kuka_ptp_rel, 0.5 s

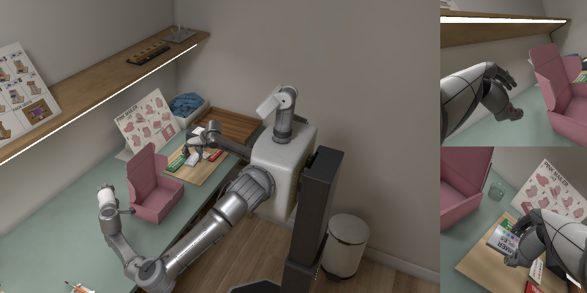R joints 14 26 -16 119 16 -86 25, 590 -272 928, 2 0 -100, 100 9 2, 51, tips 13 14 134, 25 81 136, 7 82 135, -11 82 131. L joints 27 57 -43 89 -31 16 105, 684 226 1013, 34 -58 -74, -69 38 -61, 56, tips 13 -15 134, 24 -87 136, 7 -87 135, -12 -88 131. Torso joints 812. Base. Camera -266 1144 2171, 36 -73 -58, -89 -46 2

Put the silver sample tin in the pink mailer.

R: PTP_REL {A1 3.53, A2 -10.03, A3 -11.78, A4 1.47, A5 -13.53, A6 -8.20, A7 8.56}
R: GRIP(36.2)
L: GRIP(56.1)
